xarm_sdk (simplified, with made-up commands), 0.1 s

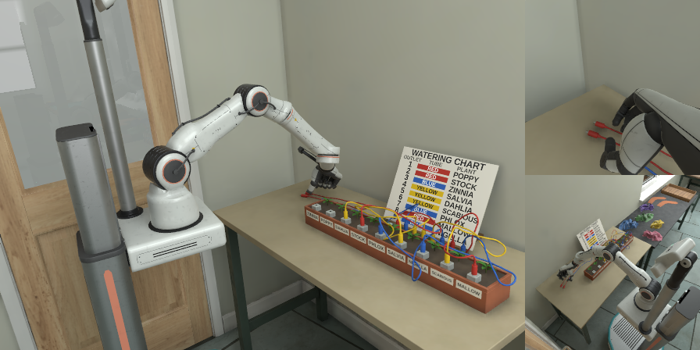R 728 296 839, -26 40 -88, 84 55 0, 15, tips 24 41 155, 24 93 157, 9 61 105, -14 57 94, -31 55 85. Base. Camera -164 -1283 1558, 36 87 -33, 90 -41 -10
arm.set_servo_cartesian([728.3, 296.1, 839.5, -179.9, -28.4, 123.1])
arm.set_gripper_position(93)
arm.move_thumb(24.2, 40.9, 154.7)
arm.move_index(24.2, 93.1, 156.6)
arm.move_middle(8.7, 61.3, 105.4)
arm.move_ring(-14.2, 57.4, 94.0)
arm.move_little(-30.7, 55.0, 85.0)
base.move(0.0, 0.0, 0.0)

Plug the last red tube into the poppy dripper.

arm.set_servo_cartesian([728.3, 300.5, 833.2, -179.9, -29.2, 123.1])
arm.set_gripper_position(96)
arm.move_thumb(24.3, 40.1, 154.8)
arm.move_index(23.8, 93.2, 156.3)
arm.move_middle(8.7, 61.6, 106.4)
arm.move_ring(-14.2, 57.3, 94.1)
arm.move_little(-30.4, 55.0, 85.1)
base.move(-0.1, 0.0, 0.0)
